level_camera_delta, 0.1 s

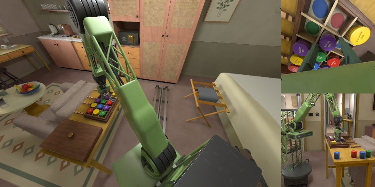R -344 686 658, 0 100 0, 86 0 52, 64. Base. Camera 754, 0 70 72, 100 0 0

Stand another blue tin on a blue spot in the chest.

R514480526500500500500 B500500500
